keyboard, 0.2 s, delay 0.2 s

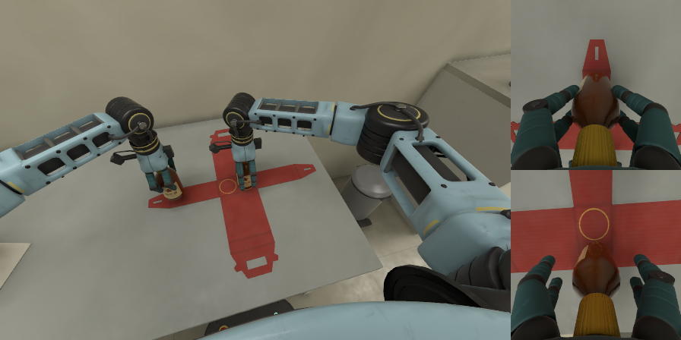R -35 514 397, 0 100 0, -21 0 98, 109, tips 18 -64 132, 19 61 133, -19 60 132, -19 -60 132. L -258 485 337, 0 100 -1, -25 1 97, 43, tips 19 29 130, 19 -30 131, -19 -31 131, -19 31 131. Base. Camera 1393, 0 79 61, 100 0 0

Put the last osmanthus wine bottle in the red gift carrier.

R> d24 r12 w7 k1 x17 thumb 0 11 0 index 0 -10 0 middle 0 -10 1 ring 0 10 0 L> d23 f1 w6 q1 x15
